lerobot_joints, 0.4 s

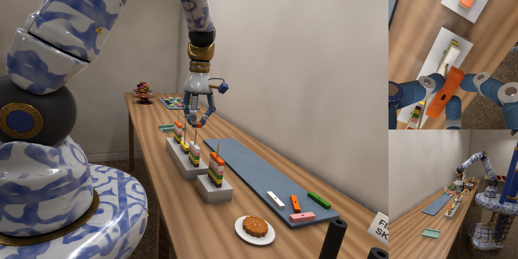R joints 1 26 47 106 -22 58 -124, 410 253 187, 0 -1 -100, -100 2 0, 19, tips 0 -19 146, 15 8 146, -15 9 146. Torso joints 527. Base. Camera 167 -382 383, 34 89 -31, 94 -33 7
{"j1.pos": 1.2, "j2.pos": 25.8, "j3.pos": 47.1, "j4.pos": 105.5, "j5.pos": -22.5, "j6.pos": 58.5, "j7.pos": -123.5, "grip.pos": 14, "thumb_x.pos": 0.0, "thumb_y.pos": -19.3, "thumb_z.pos": 146.4, "index_x.pos": 14.6, "index_y.pos": 7.9, "index_z.pos": 146.2, "middle_x.pos": -14.6, "middle_y.pos": 8.7, "middle_z.pos": 146.0, "t1.pos": 527.4, "forward.pos": 0.0, "left.pos": 0.0, "turn_left.pos": 0.0}

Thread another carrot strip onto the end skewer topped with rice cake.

{"j1.pos": 0.5, "j2.pos": 26.9, "j3.pos": 46.3, "j4.pos": 106.4, "j5.pos": -23.7, "j6.pos": 56.8, "j7.pos": -122.7, "grip.pos": 3, "thumb_x.pos": 0.0, "thumb_y.pos": -15.8, "thumb_z.pos": 145.0, "index_x.pos": 12.6, "index_y.pos": 5.4, "index_z.pos": 145.2, "middle_x.pos": -14.7, "middle_y.pos": 5.7, "middle_z.pos": 146.0, "t1.pos": 527.4, "forward.pos": 0.0, "left.pos": 0.0, "turn_left.pos": 0.0}
